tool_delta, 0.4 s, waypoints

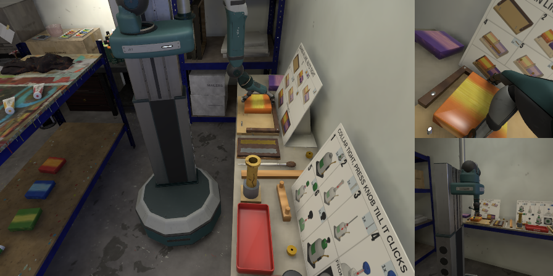R 211 691 1105, 2 98 20, 99 0 -11, 96, tips 16 -25 116, 21 116 118, 4 116 120. Base. Camera 735, -4 64 77, 100 6 0

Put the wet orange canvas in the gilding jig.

R517500504500503500500t499502501i500491504m500494502 B500500500
